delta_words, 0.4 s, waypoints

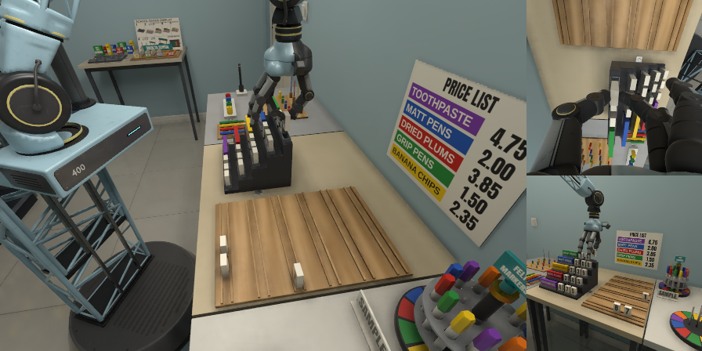R 54 284 645, 1 100 1, -99 1 -15, 9, tips 0 -17 175, 30 94 176, 0 15 178, -30 95 177. Base. Camera 525, -2 61 79, 100 3 0

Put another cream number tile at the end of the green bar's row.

R left 2 down 10 away 2 tipright 1 close 9t500509497i500500500m500485494r500500500 B500500500
